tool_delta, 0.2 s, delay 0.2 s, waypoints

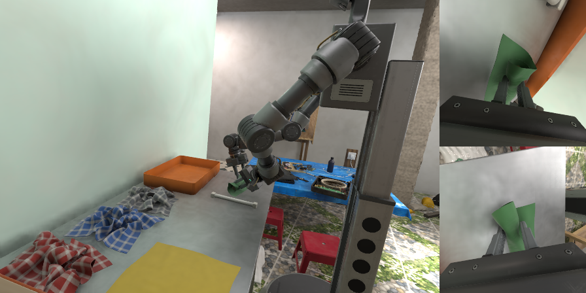R 156 429 1223, 35 93 -13, 87 -37 -32, 32. L 118 425 1085, -58 61 54, -61 -76 22, 20. Base. Camera 452, 2 21 98, 100 -8 0

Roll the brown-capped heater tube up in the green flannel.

R500499500501500500496 L500500500501500499498 B500500500
